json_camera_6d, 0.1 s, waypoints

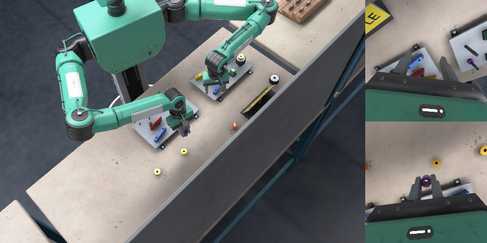R 11 46 1617, 22 65 73, -83 52 -22, 21. L 145 -142 1677, 5 47 88, -99 11 0, 64. Camera 2420, -6 -48 -88
{"right": {"position": [0.011, 0.046, 1.617], "rotation": [0.521, 0.554, -0.650, -0.825, 0.520, -0.219], "gripper": 0.021}, "left": {"position": [0.145, -0.142, 1.677], "rotation": [0.099, 0.874, -0.476, -0.994, 0.112, -0.001], "gripper": 0.064}}

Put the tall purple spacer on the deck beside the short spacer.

{"right": {"position": [0.009, -0.027, 1.642], "rotation": [0.585, 0.510, -0.631, -0.776, 0.578, -0.253], "gripper": 0.017}, "left": {"position": [0.212, -0.170, 1.689], "rotation": [0.306, 0.829, -0.467, -0.950, 0.296, -0.097], "gripper": 0.064}}
